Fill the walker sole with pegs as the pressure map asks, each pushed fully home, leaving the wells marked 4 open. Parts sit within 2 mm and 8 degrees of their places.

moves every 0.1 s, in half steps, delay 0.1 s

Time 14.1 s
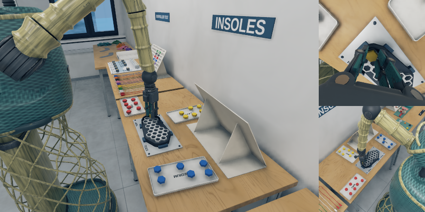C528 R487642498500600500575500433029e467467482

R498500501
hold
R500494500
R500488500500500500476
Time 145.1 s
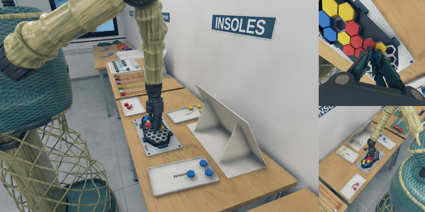C528 R494641465500600500574500433013e492486396

R523472528
R546470551500502500535e502498518
R563480569500506500500e511512531
R570492576500508500500e517522544
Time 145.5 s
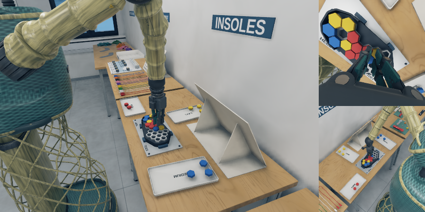C528 R499636471500600500574500433017e491484398

R574498578500508500500e520528552
R575498580500506500500e520532552
R572498579502506499500e518534553
R572500579501508497500e517536554
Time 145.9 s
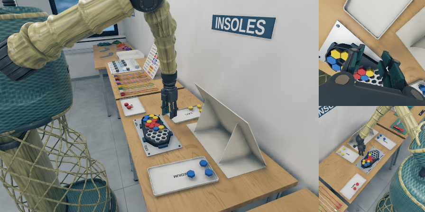C528 R515635488499600499570500429048e495490409

R575500580501508497500e516538557
R577500579502508499500e514540558
R578502573502508499500e512540557
R583502567501506497500e511546555
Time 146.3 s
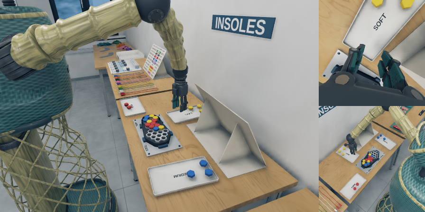C528 R532635506499600500566500425048e499498421

R591500557501506497500e510550551
R597502544501508497500e508552545
R600508524501508497500e508556538
R597516508501506497500e508558533
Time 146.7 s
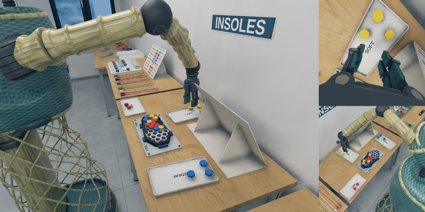C528 R551635519499600500561500421048e501510433

R570532501501506497500e506556527
R542546498
R518540498501502497500
R504526499501502497500
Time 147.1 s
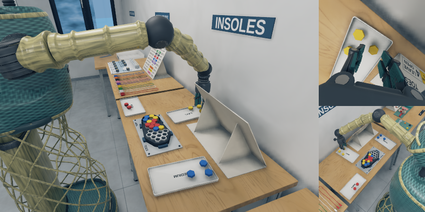C528 R567642520499600500558500419048e503523439

R499512498
hold
hold
hold
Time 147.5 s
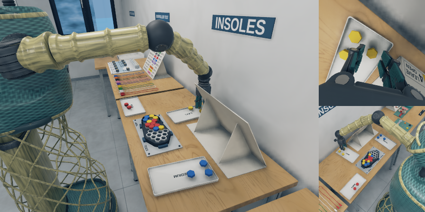C528 R567645520500600500557500418048e503525440

hold
R500498500
R500500500500500500492
R501506502
R502512503
R502514503
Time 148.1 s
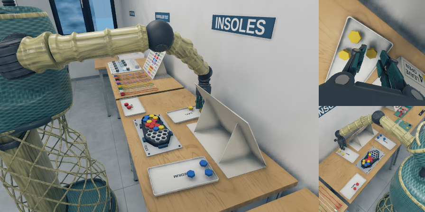C528 R568646520500600500557500418040e503525440

R501512502
R500508500
hold
hold
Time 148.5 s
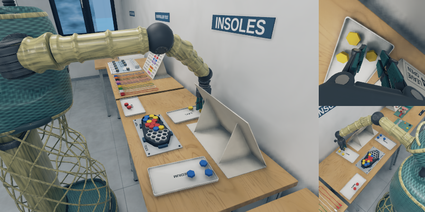C528 R568649520500600500557500418040e503528442

R498500501500500500478
hold
hold
hold
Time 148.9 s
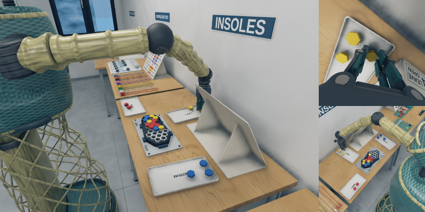C528 R568649520500600500557500418029e503528442

hold
hold
R500488500
R497472499
R492448498500498500500e499464481
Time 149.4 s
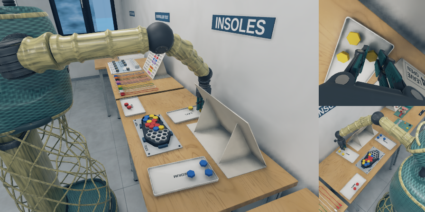C528 R568647520500600500557500418028e503527442

R480434499e498450475
R452436496500496500500e495434467
R422452492498494501500
R406474486499494503500
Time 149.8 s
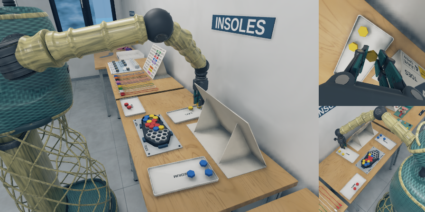C528 R560635519501600500559500420028e502515436

R400488480499494503500e491446465
R406498464499492503500e492454455
R414500447499494503500e491456451
R423500431499494503500e490460442
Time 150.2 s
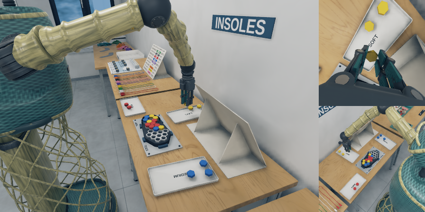C528 R540632513500600500564500423028e500502428

R433500422498494501500e488464436
R442500413500494500500
R449500409501494502500
R452500407499492503500
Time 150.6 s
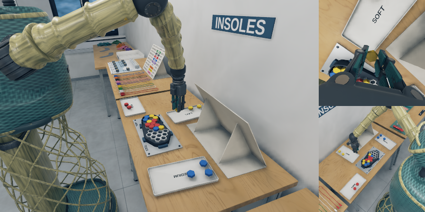C528 R526632495501600501567500426028e497493414

R452502407e483480427
R453502408498494501500e480482427
R453500408498492501500e477482426
R456502412498494501500e477484429
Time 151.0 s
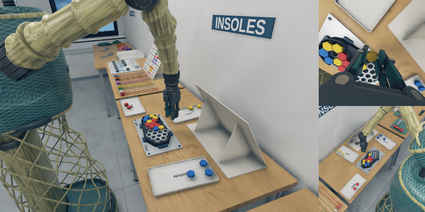C528 R515632475500600501571500429028e493487398

R457504418498494501500e477488436
R463508431498494501500e481494446
R474510447
R484514469498498501500
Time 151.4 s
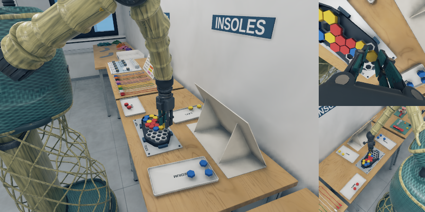C528 R507633458500600501574500432028e488485383

R492516488
R499510498
hold
hold
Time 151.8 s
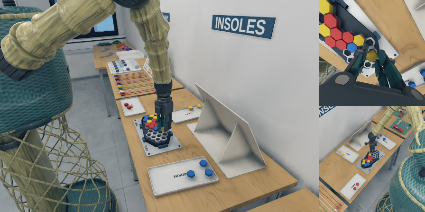C528 R505636455499600500574500433028e487485381

hold
hold
hold
R500508500500498500500
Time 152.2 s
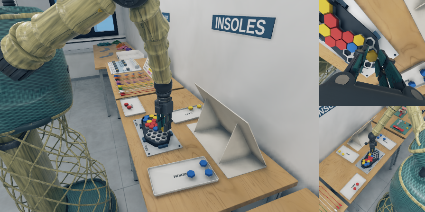C528 R505636455500600500574500433028e487485381

R500516500
R500518500
R500516500
R498512501
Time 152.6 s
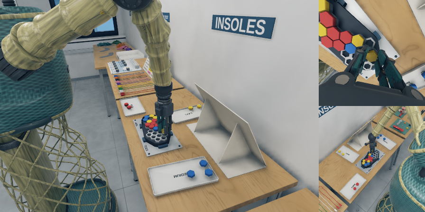C528 R506639455499600500575500433028e488487383

R498508501e503508501
R500504500e502506499
R500502500500500500510e502504499
R501502502500500500508e502504499
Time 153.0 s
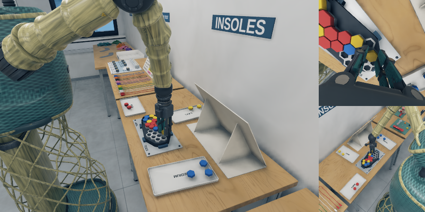C528 R506641455499600500575500433029e489488383

hold
R498498501
hold
R498492501
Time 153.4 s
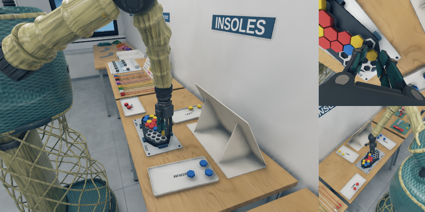C528 R506641455499600500575500433037e489489383

R500488500500500500476
hold
hold
hold
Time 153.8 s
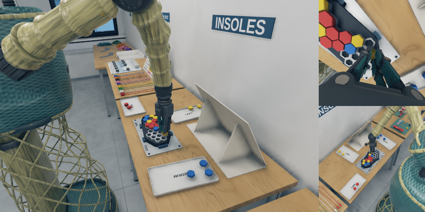C528 R506640455499600500575500433013e489488382

hold
R498504501
R498510501
R500512500
R500510500
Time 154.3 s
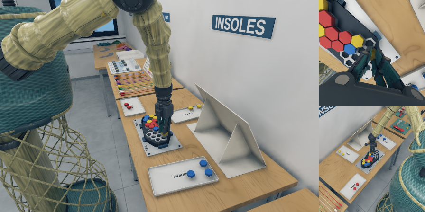C528 R505641455499600500575500433013e489488383

hold
hold
R500494500
R501484494500500500500
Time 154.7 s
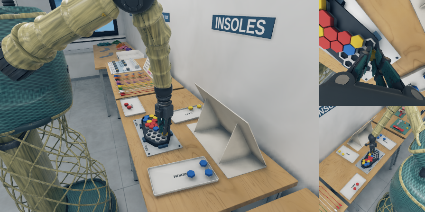C528 R506641455500600500575500433013e489489384

R512474471500502500500e480488456
R522470442500504500535e470490433
R530478420500506500500e465496422
R535490409500508500500e464502421
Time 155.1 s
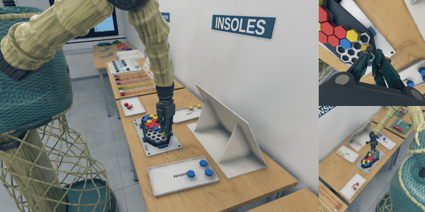C528 R508637448500600500574500432017e485486375

R538498405500510500500e464510421
R538498405500510500500e462516422
R538498405497510499500e462516429
R537500403497510499500e463518433
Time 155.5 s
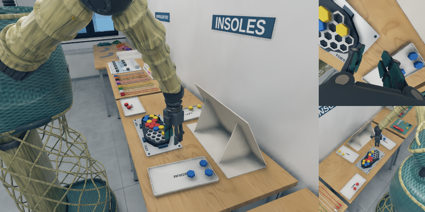C528 R517635428500600501569501428048e477488357

R536502406500508500500e464518440
R537504408500508500500e467520447
R537512411497510499500e472524454
R532520418497510499500e480528463
